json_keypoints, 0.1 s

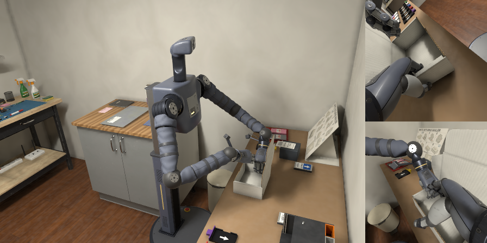R 392 16 949, -34 57 -75, 81 58 8, 80, tips 15 -1 124, 21 94 125, 4 94 125, -13 95 121, -27 95 107. L 467 117 825, 0 3 -100, 2 100 3, 5, tips 16 -39 123, 21 -59 124, 4 -59 123, -12 -60 121, -27 -60 109. Base. Camera 730 -1289 1789, -43 81 -41, 89 44 -7
{"right": {"points": [432.6, -51.7, 1038.6, 351.4, -12.9, 944.8, 432.3, 45.6, 952.5], "thumb": [15.2, -1.0, 124.5], "index": [20.9, 93.8, 125.2], "middle": [4.0, 94.4, 125.5], "ring": [-12.5, 94.8, 121.3], "little": [-27.1, 94.5, 107.2]}, "left": {"points": [467.3, 113.2, 944.8, 467.5, 129.3, 825.2, 467.1, 104.6, 824.4], "thumb": [15.7, -39.4, 122.5], "index": [21.2, -58.8, 123.9], "middle": [3.9, -59.5, 122.7], "ring": [-12.2, -59.7, 120.5], "little": [-27.3, -59.8, 109.2]}, "base": [0.0, 0.0, 0.000]}

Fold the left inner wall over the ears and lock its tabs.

{"right": {"points": [423.4, -34.6, 1027.9, 340.8, 22.1, 944.9, 428.0, 71.0, 952.1], "thumb": [15.3, -1.1, 123.9], "index": [21.1, 94.8, 125.1], "middle": [4.0, 95.5, 125.3], "ring": [-12.6, 94.3, 121.2], "little": [-27.3, 95.8, 107.0]}, "left": {"points": [467.3, 115.4, 938.5, 467.0, 130.1, 819.0, 466.7, 110.1, 818.2], "thumb": [16.6, -49.7, 119.0], "index": [20.5, -51.5, 121.7], "middle": [4.0, -56.7, 121.8], "ring": [-12.1, -58.2, 119.9], "little": [-27.4, -59.7, 109.2]}, "base": [0.0, 0.0, 0.001]}
